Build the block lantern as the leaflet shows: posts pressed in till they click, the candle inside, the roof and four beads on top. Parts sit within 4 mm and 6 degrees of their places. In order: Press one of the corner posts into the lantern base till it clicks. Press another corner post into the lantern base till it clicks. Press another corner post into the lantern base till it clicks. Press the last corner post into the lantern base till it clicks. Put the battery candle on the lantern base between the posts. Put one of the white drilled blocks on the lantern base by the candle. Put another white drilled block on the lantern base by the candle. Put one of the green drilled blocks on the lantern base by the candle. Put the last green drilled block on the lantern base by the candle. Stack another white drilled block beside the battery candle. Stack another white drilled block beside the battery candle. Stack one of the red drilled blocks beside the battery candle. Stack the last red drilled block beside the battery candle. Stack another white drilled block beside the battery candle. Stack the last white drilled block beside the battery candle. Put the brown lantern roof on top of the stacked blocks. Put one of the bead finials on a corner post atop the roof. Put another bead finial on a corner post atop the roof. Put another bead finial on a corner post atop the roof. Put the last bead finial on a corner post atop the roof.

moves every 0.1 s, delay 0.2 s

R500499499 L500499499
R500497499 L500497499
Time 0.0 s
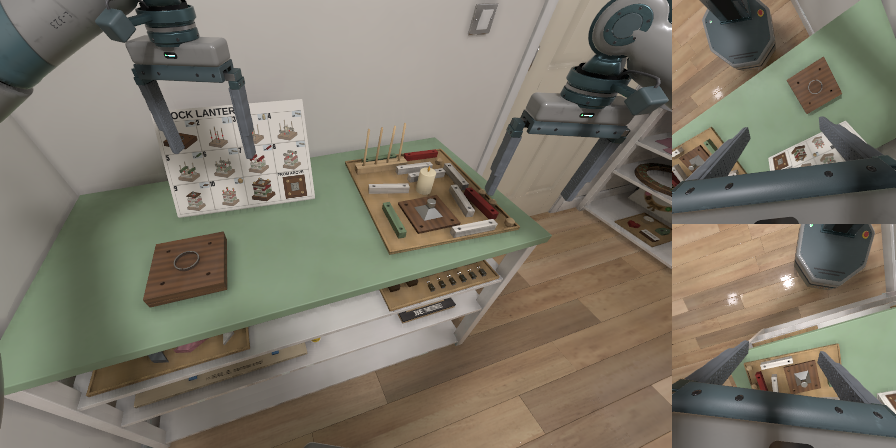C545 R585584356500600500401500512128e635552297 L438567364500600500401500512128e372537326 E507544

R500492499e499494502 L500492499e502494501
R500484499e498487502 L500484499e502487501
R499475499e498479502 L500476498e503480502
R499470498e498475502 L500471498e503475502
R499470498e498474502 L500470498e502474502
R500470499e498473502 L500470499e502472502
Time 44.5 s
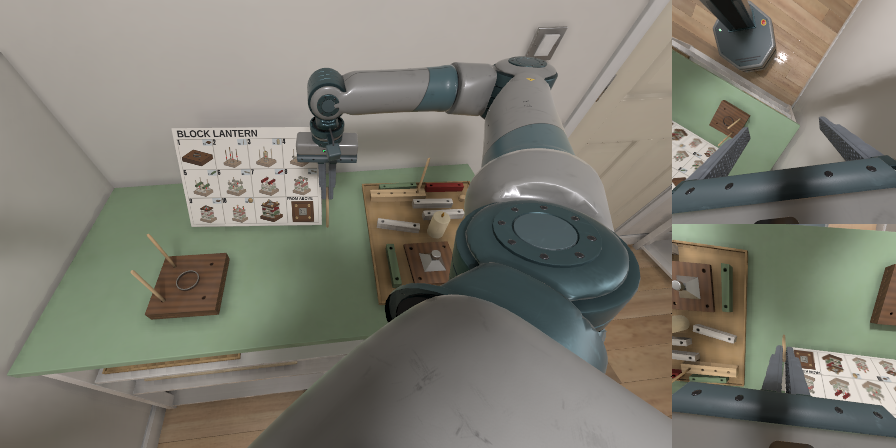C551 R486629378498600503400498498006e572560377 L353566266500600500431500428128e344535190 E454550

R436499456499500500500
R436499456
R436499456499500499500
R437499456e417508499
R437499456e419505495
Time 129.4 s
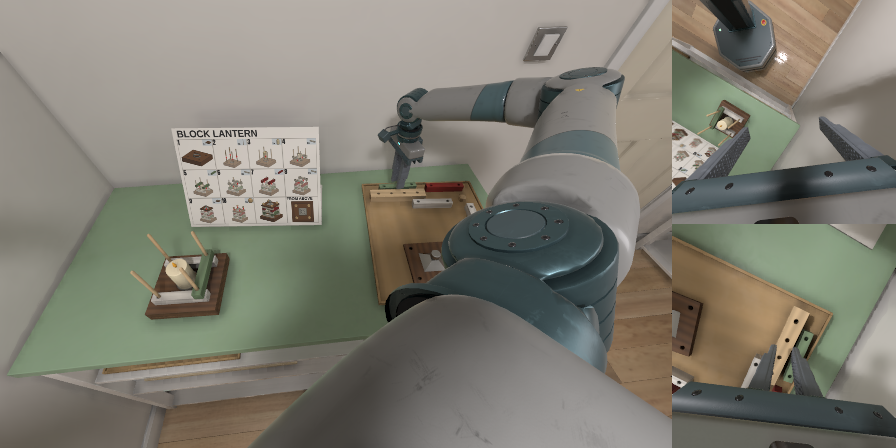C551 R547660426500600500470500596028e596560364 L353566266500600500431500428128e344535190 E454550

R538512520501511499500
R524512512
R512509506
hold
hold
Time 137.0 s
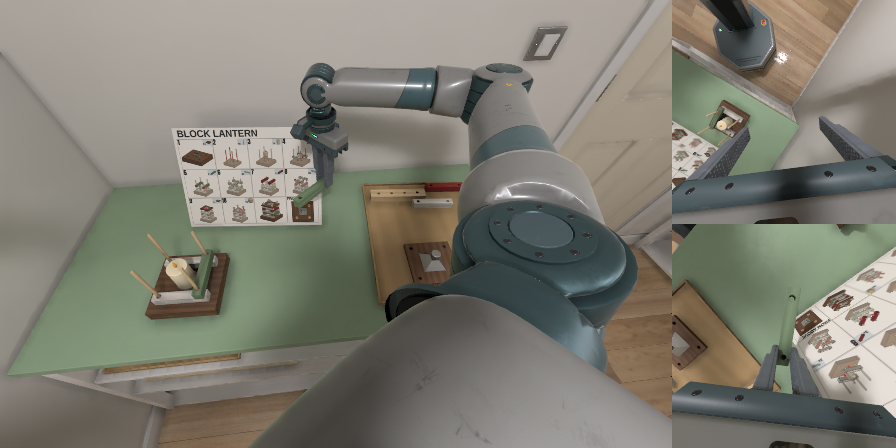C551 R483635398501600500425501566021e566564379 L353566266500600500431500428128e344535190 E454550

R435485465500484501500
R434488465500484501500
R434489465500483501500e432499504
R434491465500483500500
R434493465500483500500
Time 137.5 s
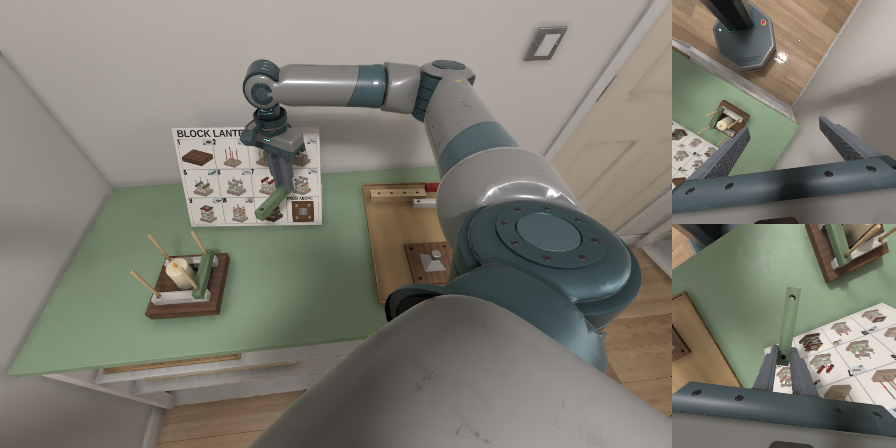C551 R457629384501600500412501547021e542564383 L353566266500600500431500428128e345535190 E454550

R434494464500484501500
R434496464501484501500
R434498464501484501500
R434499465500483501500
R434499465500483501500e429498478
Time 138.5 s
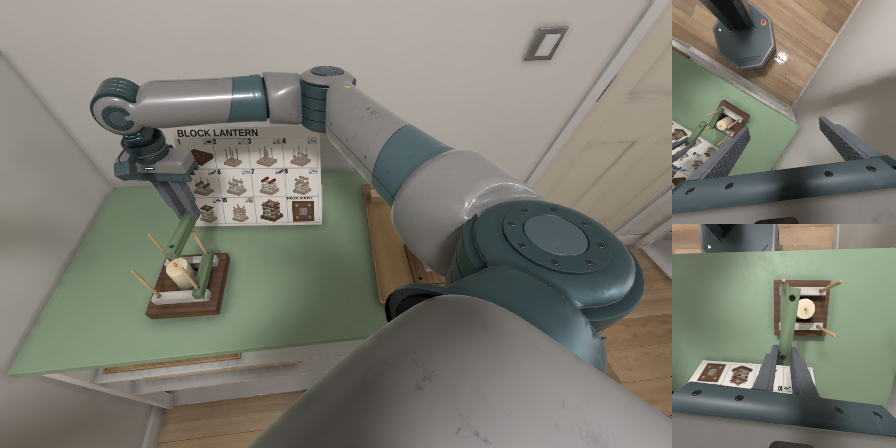C551 R405626357501600500400501503021e488564374 L353565266500600500431500428128e345535190 E454550

R485499491
hold
hold
R501499500500499500500
R501499500
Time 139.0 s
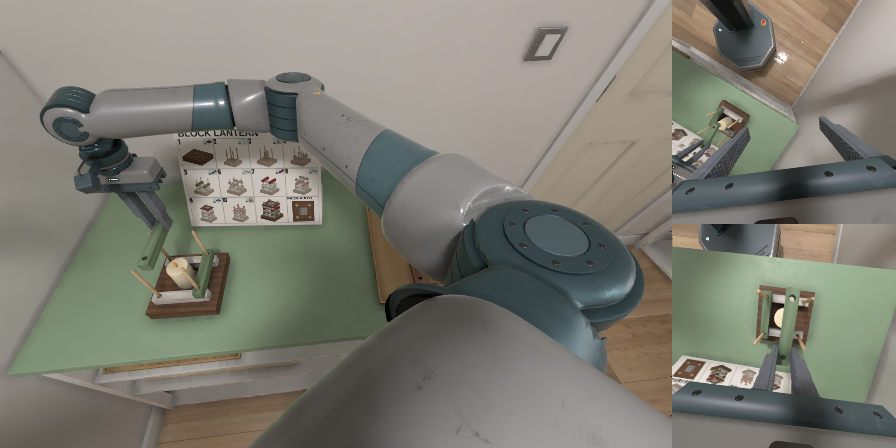C551 R394627351501600500400501494021e477564368 L353565266500600500431500428128e345535190 E454550

hold
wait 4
R502499500
R503499501
hold
hold
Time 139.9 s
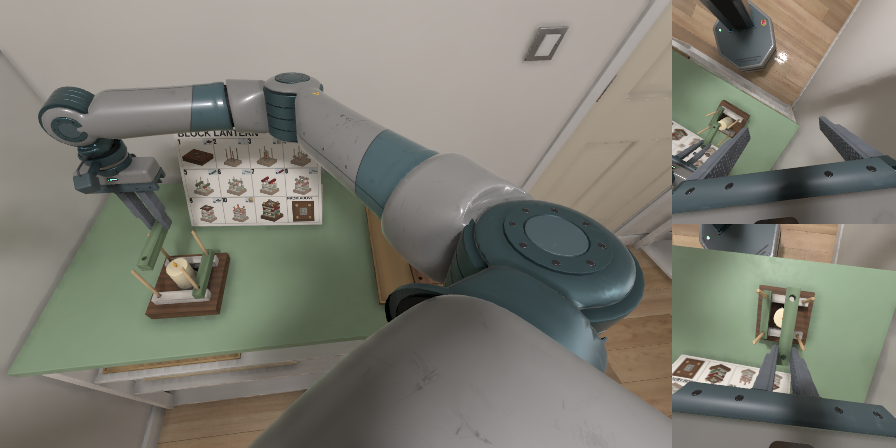C551 R393627351501600500400501493021e477563367 L353565266500600500431500428128e345535190 E454550

hold
hold
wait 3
R492500497
R482501494
R474501491500500501500
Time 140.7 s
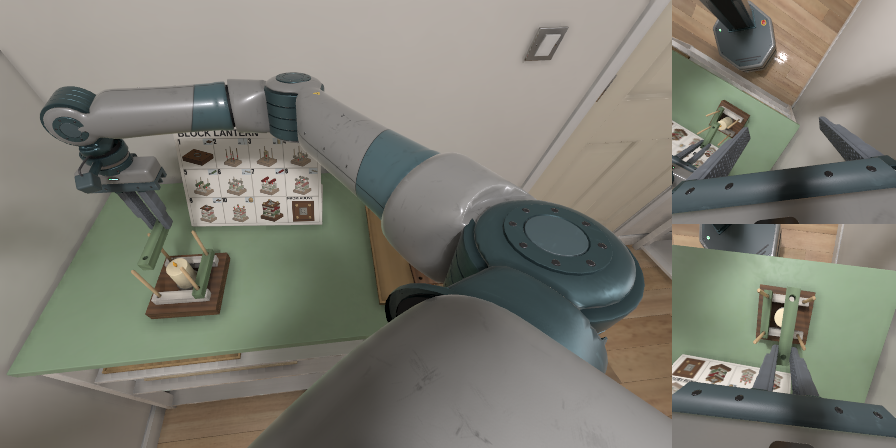C551 R394627352501600500400501493021e477564368 L353565266500600500431500428128e345535190 E454550

R472502490500500501500
R479505493
R488507496
R496509499
R500509500
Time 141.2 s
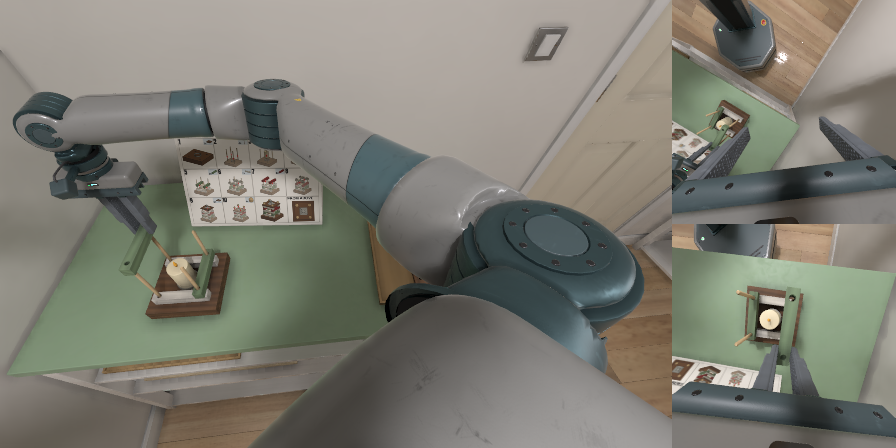C551 R385628349501600500400501493021e469564362 L353566266500600500431500428128e345535190 E454550

hold
hold
hold
hold
hold
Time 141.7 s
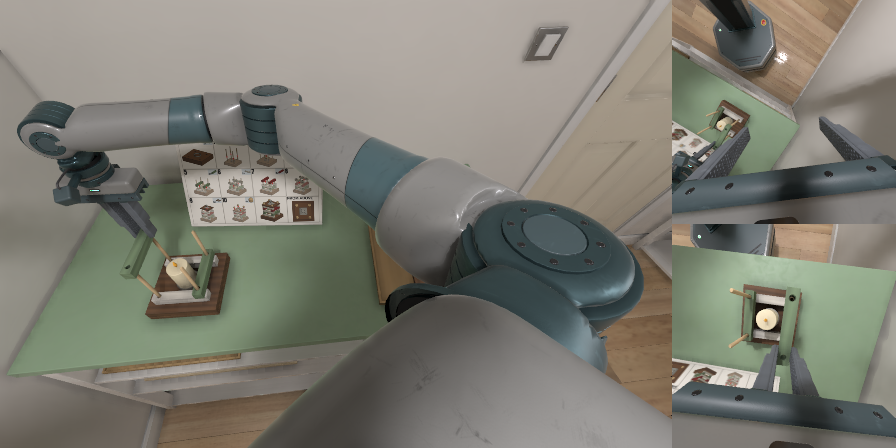C551 R384631349500600500400500493021e468566361 L353565266500600500431500428128e345535190 E454550

R502509500e499503498
R502521500e499509497
R502537500
R502547500
R502552500
R502551500
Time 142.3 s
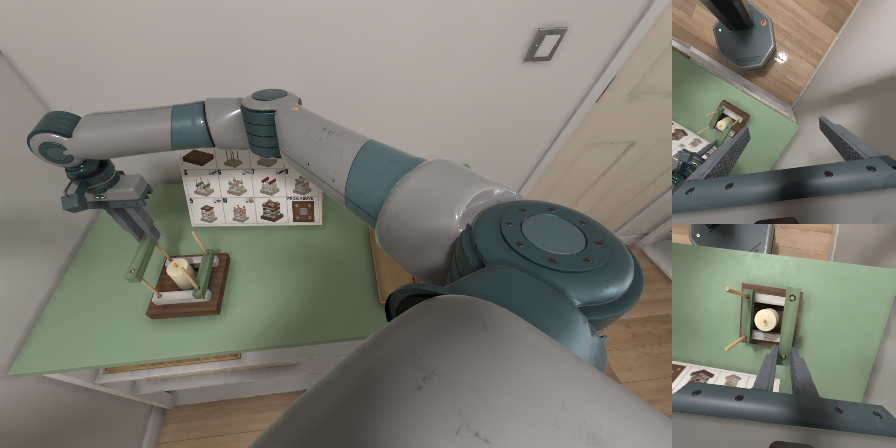C551 R384637349500600500400500493021e468568361 L353566266500600500431500428128e345535190 E454550

R502543500
R502533500
R502522500
R502516500
R502509500
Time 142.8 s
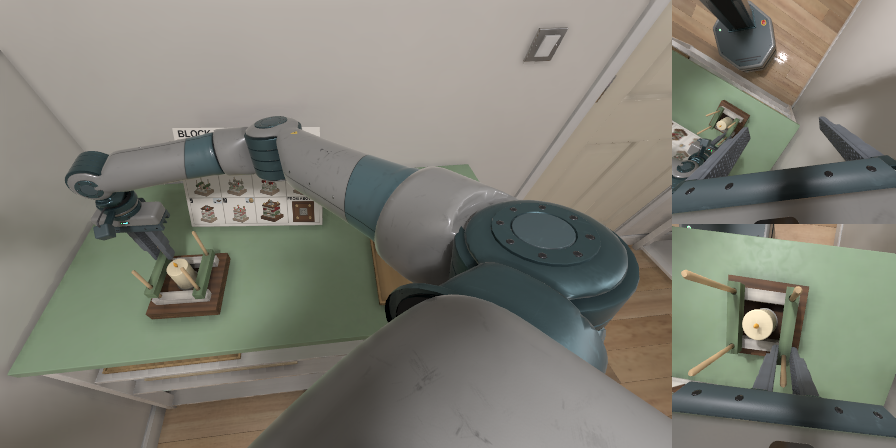C551 R384656349501600500400500493021e468579358 L353566266500600500431500428128e345535190 E454550

hold
hold
hold
R502500499500500500514
R502500499500500500507
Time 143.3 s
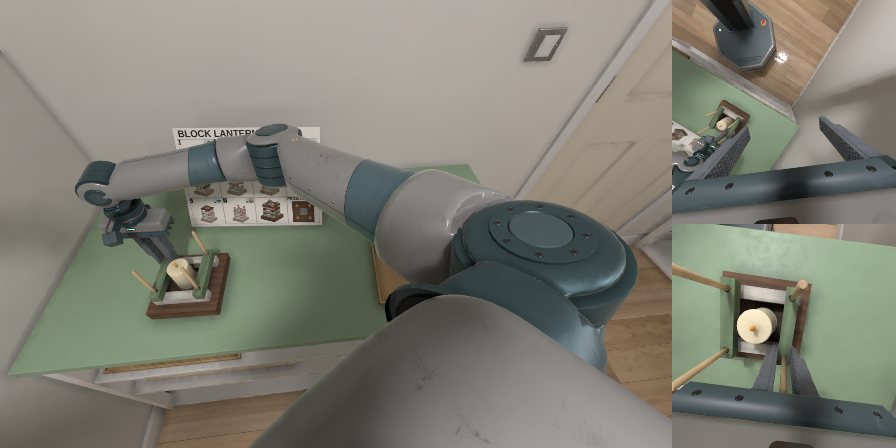C551 R384660349500600500400500493021e468581357 L353566266500600500431500428128e345535190 E454550

R501498500
R501489500e498492501
R501477500
R501461500
R501447500
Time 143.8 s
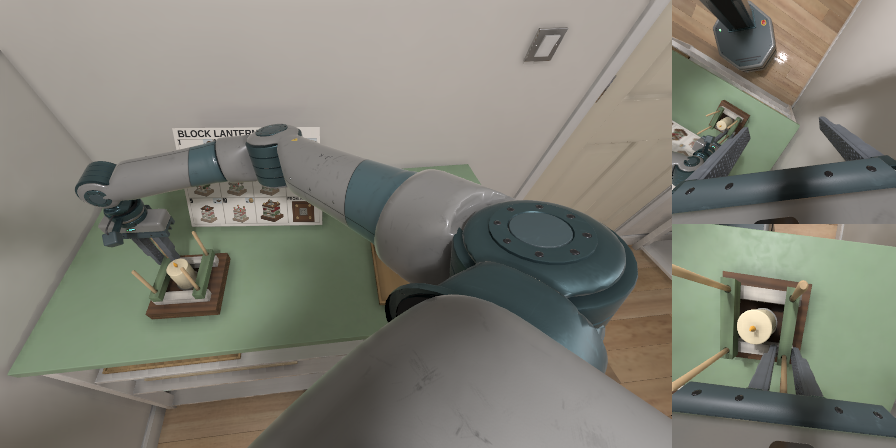C551 R384660349500600500400500493028e468581357 L353566266500600500431500428128e345535190 E454550

R501435500
R504430500500500500507e500462508
R517437503
R533448507
R551467512
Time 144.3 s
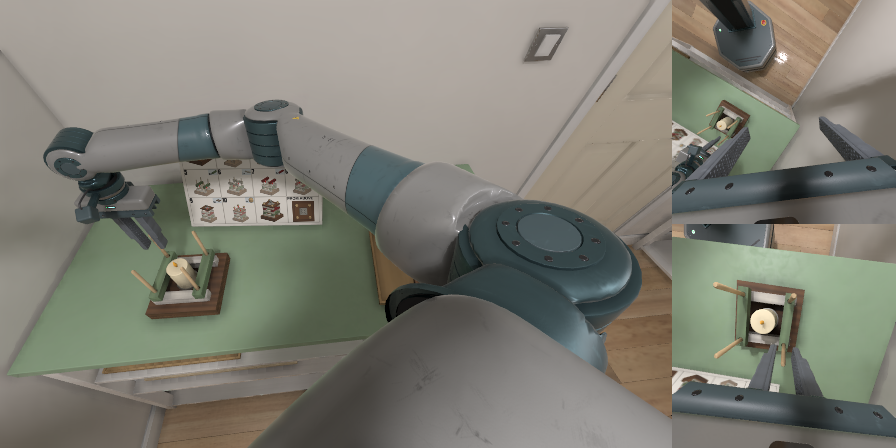C551 R384640349500600500400500493028e469570361 L353566266500600500431500428128e345535190 E454550

R564482515499501500500
R572493517
R575498517e565503530
R576499517499501499500e568501527
R576500517e568499523
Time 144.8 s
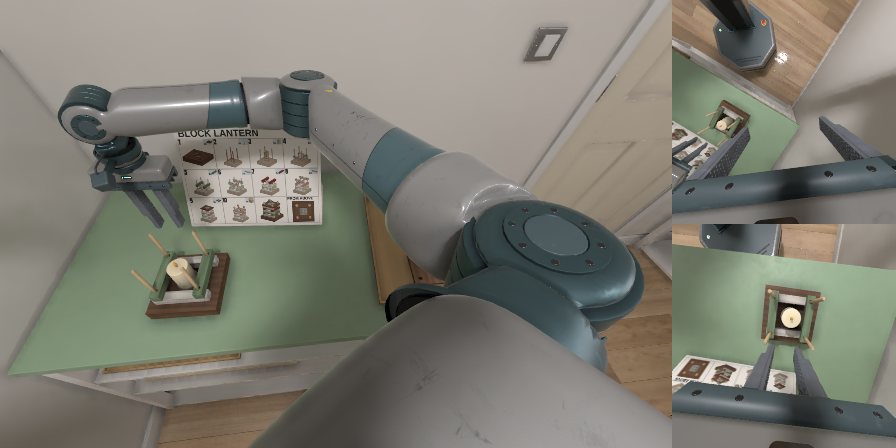C551 R402626353499600501400499493035e485564372 L353566266500600500431500428128e345535190 E454550

R577500517
R577500517500501499500
R577501517
R576502517
R576504517499501499500
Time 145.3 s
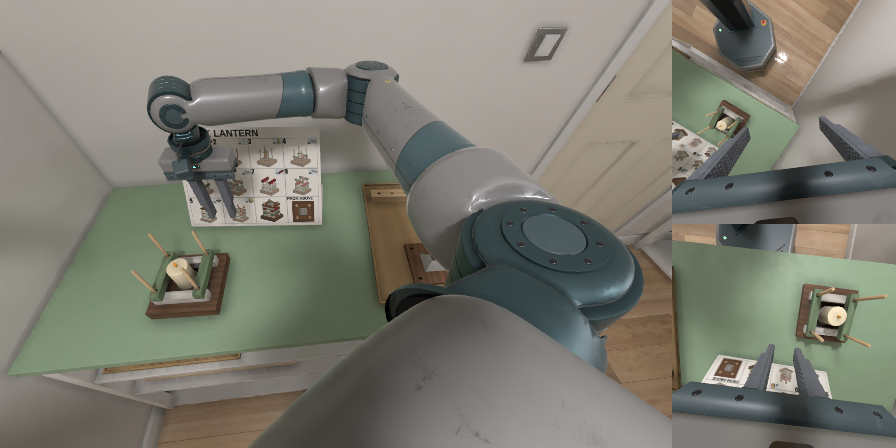C551 R430626360499600500400499494035e513564382 L353566266500600500431500428128e345535190 E454550

R575505516
R575507516
R575509516500501499500
R575511516e574495486
R574512517e574493482
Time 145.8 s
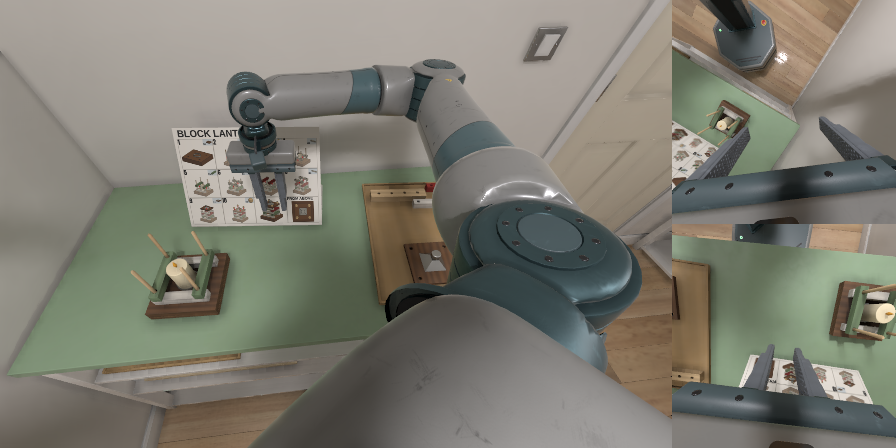C551 R459627367499600500400499495035e543564383 L353566266500600500431500428128e345535190 E454550

R573514516e572492478
R573515516500501499500e568490475
R572516516
R572516516
R572517516
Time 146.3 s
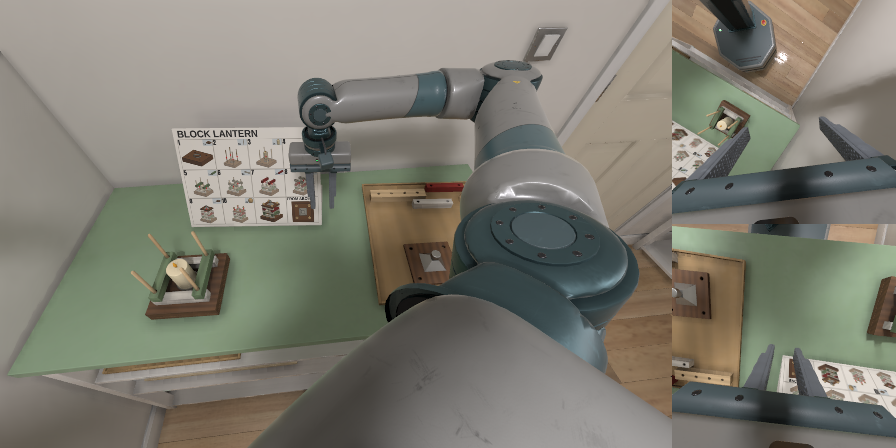C551 R488633374500600500400500496035e573562376 L353566266500600500431500428128e344535190 E454550

R573517516500501500500
R573517516
R573517516
R572517516
R572516516501501499500
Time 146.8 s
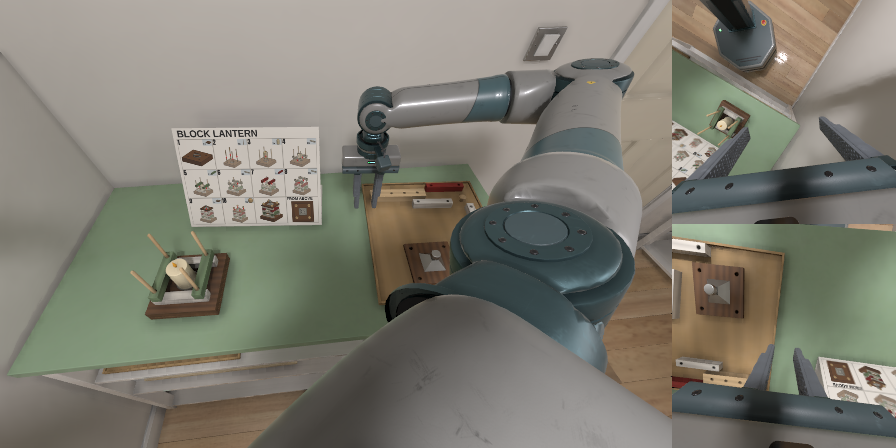C551 R516640381500600500400500497035e598556363 L353566266500600500431500428128e344535190 E454550

R572516516
R572516516e528485469
R572516516500501500500e524487471
R572517516500501500500e521489473
R573517516e517490477
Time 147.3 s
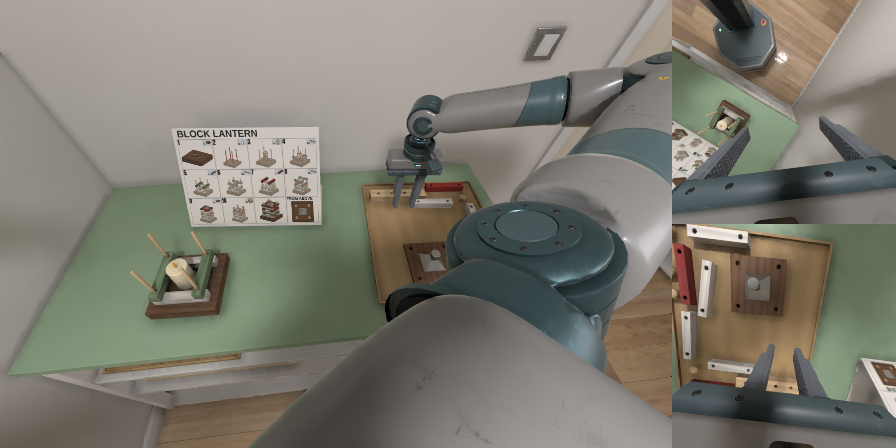C551 R544647388500600500400500498035e613548349 L353566266500600500431500428128e344535190 E454550

R573517516e514490480
R572516516501501499500e511493484
R572517516
R572516516
R571516515
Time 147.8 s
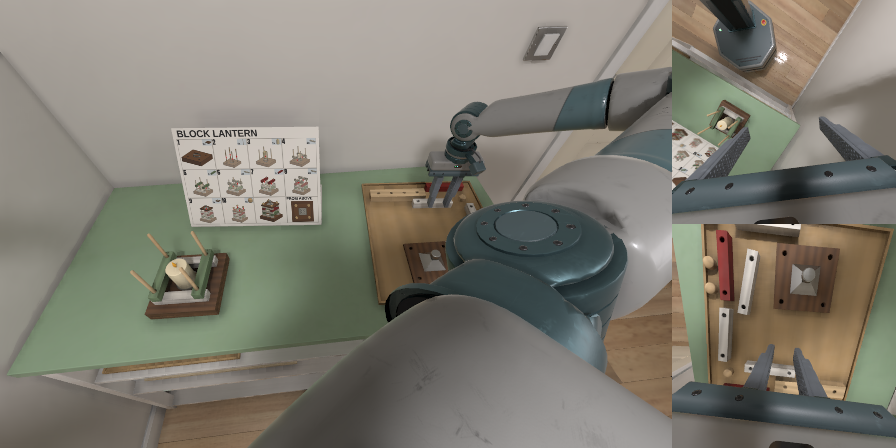C551 R572654395500600499400500499035e620544339 L352565266500600500431500428128e344535190 E454550

R566514514
R557513512501501499500
R544509510
R530506506
R517502503
